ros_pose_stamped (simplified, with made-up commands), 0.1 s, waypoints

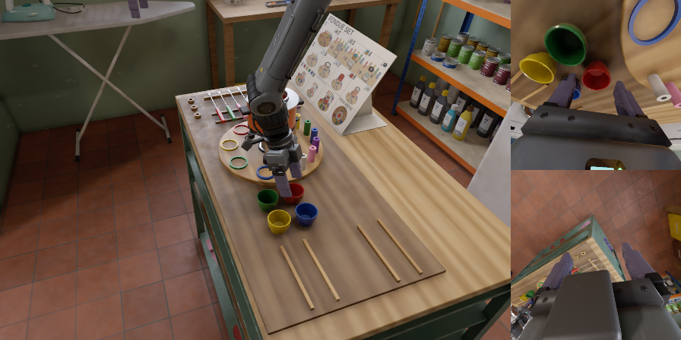R 554 -106 318, 0 0 -100, 0 -100 0, 94. L 28 497 70, -28 12 -95, -39 -92 0, 70. Base. Camera 95 1215 735, 3 -76 -65, -100 -4 0
right_pose: {position: {x: 0.5542, y: -0.1060, z: 0.3176}, orientation: {x: 1.000, y: 0.000, z: 0.000, w: 0.000}}
right_gripper: {position: 0.0940}
left_pose: {position: {x: 0.0282, y: 0.4968, z: 0.0705}, orientation: {x: -0.969, y: 0.195, z: 0.150, w: 0.030}}
left_gripper: {position: 0.0696}
base: {forward: 0.0000, left: 0.0000, turn_left: 0.000}

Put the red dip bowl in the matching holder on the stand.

right_pose: {position: {x: 0.5542, y: -0.1061, z: 0.3177}, orientation: {x: 1.000, y: 0.000, z: 0.000, w: 0.000}}
left_pose: {position: {x: 0.0220, y: 0.4994, z: 0.0448}, orientation: {x: -0.969, y: 0.195, z: 0.149, w: 0.030}}
left_gripper: {position: 0.0692}
